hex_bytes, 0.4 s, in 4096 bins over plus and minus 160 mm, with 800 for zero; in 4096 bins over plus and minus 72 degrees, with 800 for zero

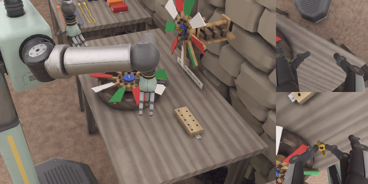R 50 933 1065, 0 100 -6, -11 -6 -99, 14, tips 0 -18 144, 23 79 145, 0 14 146, -23 87 141. L -352 907 1501, 4 100 -5, -70 6 71, 65, tips 0 42 145, 23 -103 129, 0 -41 146, -23 -102 129. Base. Camera 1049, 0 63 77, 100 -1 0

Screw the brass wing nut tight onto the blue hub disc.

5792E669180680F64FFF98008008008008008008008008008008008007FF8088028008008007AD800800800800800800800800800800800800800800800
